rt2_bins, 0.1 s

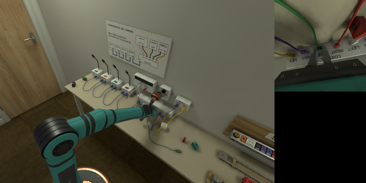R 807 60 37, 74 16 -65, -20 98 1, 16. Base. Camera 180 -367 880, 53 54 -65, 74 -67 5

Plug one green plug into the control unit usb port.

0 128 128 128 128 128 128 255 128 128 128
